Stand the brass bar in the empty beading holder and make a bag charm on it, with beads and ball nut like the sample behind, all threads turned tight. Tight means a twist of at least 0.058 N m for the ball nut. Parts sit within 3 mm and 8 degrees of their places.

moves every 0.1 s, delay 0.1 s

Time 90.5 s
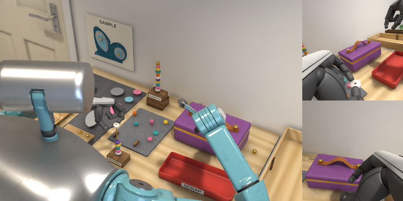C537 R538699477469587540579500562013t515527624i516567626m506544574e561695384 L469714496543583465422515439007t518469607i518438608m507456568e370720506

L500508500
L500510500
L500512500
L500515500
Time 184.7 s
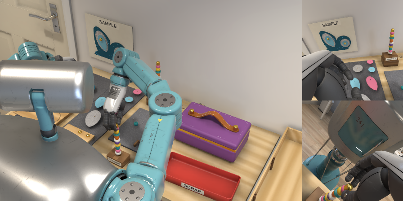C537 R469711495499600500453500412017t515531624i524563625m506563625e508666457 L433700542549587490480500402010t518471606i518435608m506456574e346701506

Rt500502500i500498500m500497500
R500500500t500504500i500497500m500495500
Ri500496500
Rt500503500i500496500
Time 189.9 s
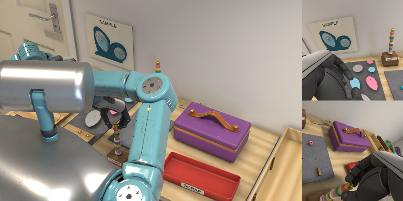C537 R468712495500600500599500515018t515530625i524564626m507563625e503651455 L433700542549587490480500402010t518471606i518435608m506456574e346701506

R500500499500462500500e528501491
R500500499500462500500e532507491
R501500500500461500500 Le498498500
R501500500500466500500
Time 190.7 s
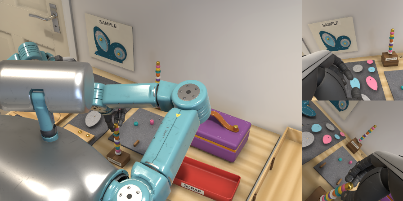C537 R468711495501600500545500589018t515530625i524564626m507563625e525651446 L433700542549587490480500402010t518471606i518435608m506456574e346700506

Rt501502500i500498500
R500500500t501506500i500494500m500496501
hold
Rm500495500
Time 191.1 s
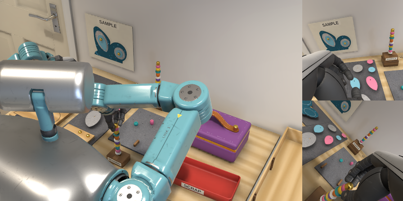C537 R468711495501600500544500590015t515532625i524562626m507562625e525651446 L433700542549587490480500402010t518471606i518435608m506456574e346700506

Rt500505499i499496499m500498499
R500500500500505501500t500502499i499498499m500498499
R500500500500513501500
R499500500500523500500t500503499m500498500
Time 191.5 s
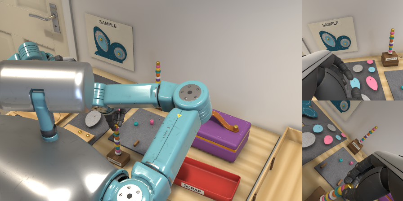C537 R468711495500600500546500589009t515535625i524558626m507559625e525651447 L433700542549587490480500402010t518471606i518435608m506456574e346700506

R499500500500532499500i500498499
R499500501500537500500m499497499e469501514
R500500501500538500500t500504499
R500500500500538500500
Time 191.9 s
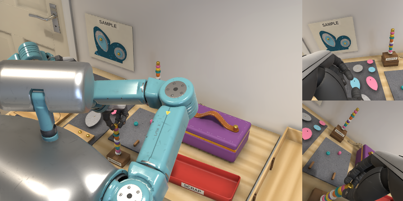C537 R468711495500600500579500561008t514535624i524557625m507559626e515652452 L433700542549587490480500402010t518471606i518435608m506456574e346700506

R499500500500539500500t501504499m500497499
R499500500500534500500
R500500500500526499500t503504499i499499500e483501504
R500500500500516499500
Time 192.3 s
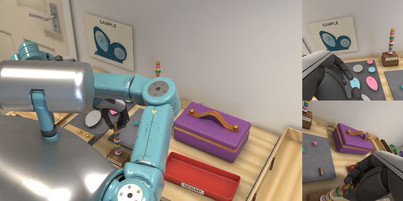C537 R468711495499600500599501511008t513535624i524558625m506558626e504655456 L433700542549587490480500402010t518471606i518435608m506456574e346700506

R500500501500507500500i499500500m500498499
Rt502498499i500505500m500504499
Rt502497499i500506500m500505499
Rt502496500i500506500m500506499
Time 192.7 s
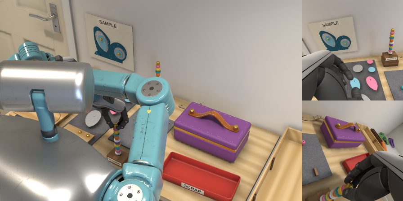C537 R468711495500600500600500496008t515535624i524559625m506558625e501655456 L433700542549587490480500402010t518471606i518435608m506456574e346700507

Rt500496500i500503500m500503500
Rt499497501i501500500m500501501
Ri500499500m500500501
hold
Rt499500500
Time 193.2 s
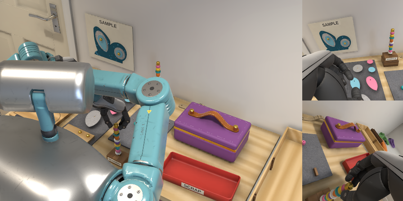C537 R468711495500600500600500496018t516530625i524564625m506563625e501655456 L433700542549587490480500402010t518471606i518435608m506456574e346700507

hold
R500500500500495500500
R500500500500487500500
R500499500500473500500
R500499499500459500500e525488490
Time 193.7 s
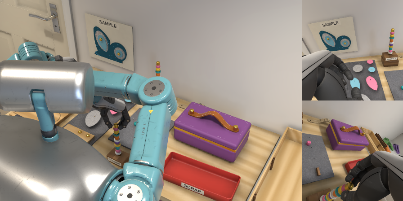C537 R468712495500600500599500510018t515530624i524564625m506563625e503654456 L433700542549587490480500402010t518471606i518435608m506456574e346700507

R501500499500450500500
R501500499500447500500
R501500499500447500500e543496480
R501500499500447500500
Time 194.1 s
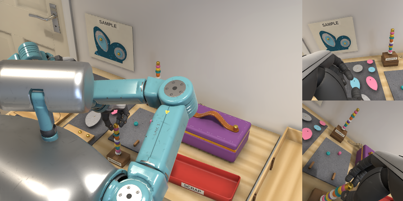C537 R468711495500600500567500574018t515530624i524564625m506563625e516651451 L433700542549587490480500402010t518471606i518435608m506456574e346700506

R501500499500446500500
R501500500500446500500e542512474
R501500500499447500500
R501500501499449501500e527512479
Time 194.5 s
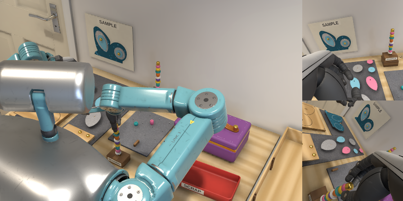C537 R469711495501600500494500600018t515530624i524564625m506563625e534653441 L433700542549587490480500402010t518471606i518435608m506456574e346700506

R501500501500451501500e519509484
R501500501500454501500
R501500502500456500500
R501500502500455500500e498537510
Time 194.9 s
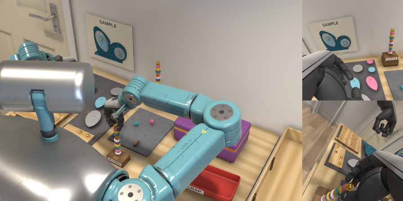C537 R469711495500600500431500572018t515530624i524564625m506563625e543658434 L433700542549587490480500402010t518471606i518435608m506456574e346700506

R500500501500452500500
R500501500500449500500
R500500501500448500500
R499500501500457500500
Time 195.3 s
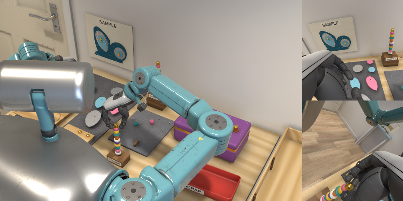C537 R469711495500600500401500510018t515530624i524564625m506563625e539672440 L433700542549587490480500402010t518471606i518435608m506456574e346700506

R499500500500470500500
R500500500501484500500
hold
hold
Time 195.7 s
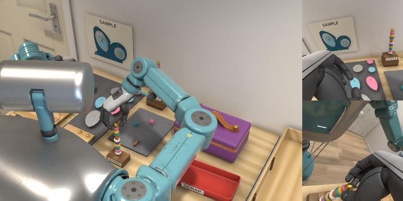C537 R469711495499600500404499472018t515530624i524564625m506563625e530675447 L433700542549587490480500402010t518471606i518435608m506456574e346700506

R500500500500500499500t500502500i500498500m500498500
Rt500505500i500495500m500495500
hold
Rt500502500i500498500m500498500
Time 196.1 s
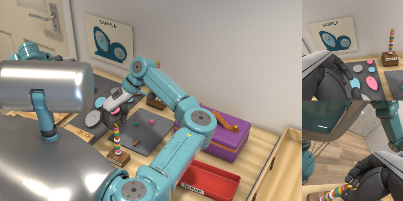C537 R469711495500600500404500472013t515533624i524561626m506560625e529675448 L433700542549587490480500402010t518471606i518435608m506456574e346700506

Rt501507498i500497499m500497499
Rt502518493i499492497m500492496
R500500500500501500500t503527488i498487494m499487493
R500500500500507500500t502524490i497487495e506497496
R500500500500515500500t502523490m499487494
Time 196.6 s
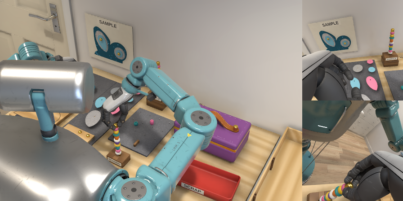C537 R469711495500600500404500473005t516538623i524558625m506558625e530674447 L433700542549587490480500402010t518471606i518435608m506456574e346700506

R501500499500524500500t502524489i497487495
R501500499500533500500m500489495
R500500499500538500500t503522490i498488495m500490495e524488479
R500500499500539500500t503519492i498490496m500491496
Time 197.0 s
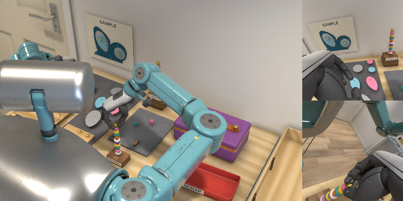C537 R469711495500600500400500506004t514538623i524557625m506557624e537673442 L433700542549587490480500402010t518471606i518435608m506456574e346700506

R500500499500539500500t504517493i498492497m500492496
R500500500500538500500t504515495i498493498m499493497
R499500500500532501500t504514495i498494498
R499499500500525501500t504513495e500481496
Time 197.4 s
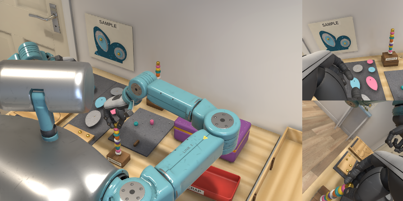C537 R469712495501600500419500559005t514538623i524557625m507558624e543665435 L433700542549587490480500402010t518471606i518435608m506456574e346700506

R500499500500515500500t504512496i499494498m500493497
R500500500500506500500t503510497i499495498m500494498
Rt501504499i500498499m500498499
Rt499500500i499500500m500501500
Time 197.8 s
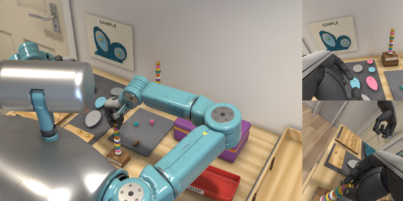C537 R469711495500600501436500576005t514537623i524557625m506558624e543660434 L433700542549587490480500402010t518471606i518435608m506456574e346700506

Rt500499500i500501500m500502500
Rt500499500i500502500m500502500
Rt500498500i500502500m500503500
Rt500498500i500503500m500503500
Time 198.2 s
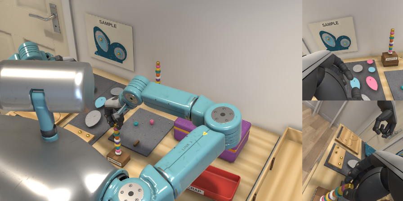C537 R469711495500600501436500577009t514535624i524559625m506560625e543660434 L433700542549587490480500402010t518471606i518435608m506456574e346700506

hold
Rt501498500
Rt501497500i500501500
Ri500501500
hold
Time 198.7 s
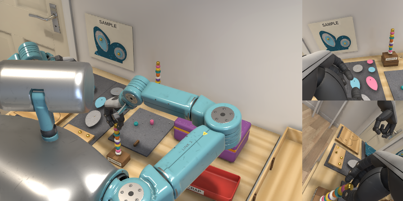C537 R469711495500600501436500576015t514532624i524562625m506562625e543660434 L433700542549587490480500402010t518471606i518435608m506456574e346700506

hold
Rt501500501m501500501
Rt501504501i500496501m501496501
Ri500496500
Rt500505500i500495500m500495500
Rt501507498i500497499m500496498
